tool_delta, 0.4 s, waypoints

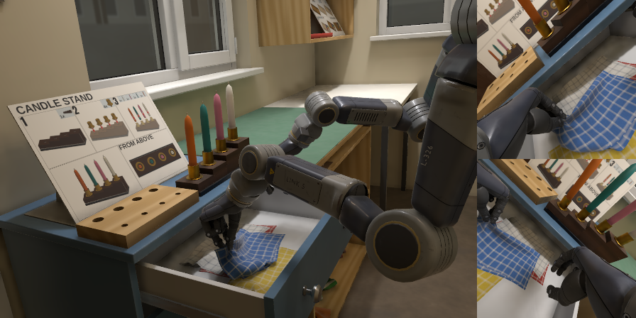R 75 378 963, 0 100 0, -94 0 34, 26, tips 15 26 124, 24 67 125, 6 68 125, -10 40 66, -21 39 59. L -59 425 779, 0 100 1, 83 1 -55, 0, tips 15 -42 126, 27 -49 125, 6 -50 126, -10 -43 56, -22 -41 51. Base. Camera 1121, -2 29 96, 100 8 0

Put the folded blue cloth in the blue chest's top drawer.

R500500500500500500501t500500500i500500500m500500500l501500500 L514525457499500500500t503464482i491516492m499516490r500500500l500500500 B500500500
